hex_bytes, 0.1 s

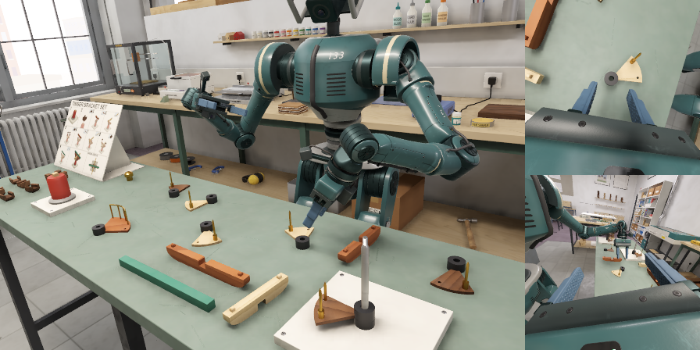R -121 223 1180, 65 7 -75, -69 -36 -63, 110. L 85 411 802, -42 87 26, 53 0 85, 54. Base. Camera 498, -3 35 94, 100 8 0

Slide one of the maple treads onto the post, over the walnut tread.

8008008008008008000008007FD8D3800800800829800800800
